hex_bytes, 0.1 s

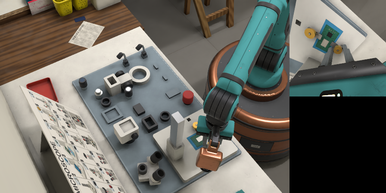R 202 1130 638, 0 100 0, 98 0 -21, 33. Camera 1183, -1 80 59, 100 2 0

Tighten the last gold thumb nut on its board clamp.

7F98057FD8028085E4B44
